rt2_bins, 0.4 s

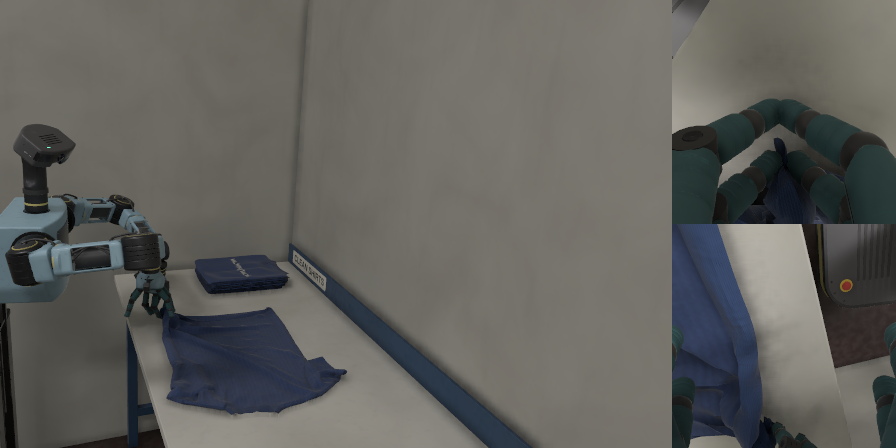R 361 9 926, 0 0 -100, -99 12 0, 112, tips 18 -66 131, 19 66 131, -19 66 131, -19 -67 131. L 380 179 843, 0 0 -100, 64 77 0, 0, tips 19 2 131, 19 -7 132, -19 -8 133, -19 8 133. Base. Camera 368 -1792 1750, 30 92 -27, 96 -28 9

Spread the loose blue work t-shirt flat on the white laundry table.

0 128 128 128 128 128 128 0 128 128 128 128 128 128 128 128 128 128 128 128 130 125 144 128 128 128 254 128 128 128 128 128 128 128 128 128 128 128 128 128 128 128
